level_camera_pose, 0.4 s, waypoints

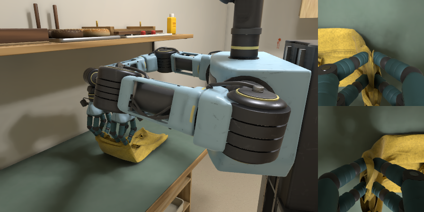R -231 395 860, 4 100 -3, 53 0 85, 1, tips 19 -9 132, 19 8 131, -19 6 129, -19 -11 129. L -136 396 801, -7 100 4, -53 0 -85, 1, tips 18 7 132, 19 -10 131, -19 -9 133, -19 8 133. Base. Camera 1315, 0 32 95, 100 1 0
R442599465504600497553500585001t500500500i500500500m500500500r500500500 L466599450493600504447500415001t500500500i500500500m500500500r500500500 B500500500

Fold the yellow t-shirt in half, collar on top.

R443595467505600498553499585000t500529481i500462469m500467475r500534477 L467595452493600505447501415000t501471481i500538471m500541467r500458466
